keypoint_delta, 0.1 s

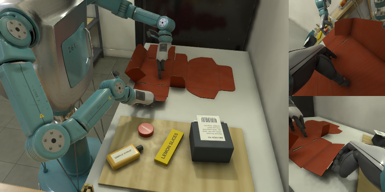R -4 665 773, 1 87 50, 100 -1 -2, 0, tips 18 39 107, 19 51 107, 6 43 74. L 76 659 1011, 1 100 -1, 12 1 99, 60, tips 13 5 125, 14 -94 127, 6 -44 66. Base. Camera 675, 0 63 78, 100 1 0

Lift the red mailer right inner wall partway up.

R505492515498501500498501500t500503500i500499500m500500500 L499515502495500485499500515t502496501i501500500m500500500 B500500500
